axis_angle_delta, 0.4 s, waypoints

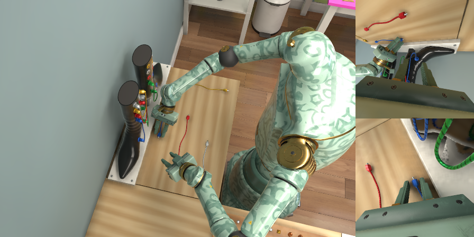R 566 48 19, 12 56 -82, 97 -23 -1, 27. L 486 209 141, 67 -48 -57, 58 82 0, 34. Base. Camera 348 730 1459, 9 -47 -88, -97 -22 2

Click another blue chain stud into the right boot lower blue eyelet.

right position: 0.0 0.0 -0.3; rotation: 0.03 0.05 -1.00 0.8; gripper: 0.0
left position: 0.0 0.0 0.0; gripper: 6.0
base: 0.0 0.0 0.0
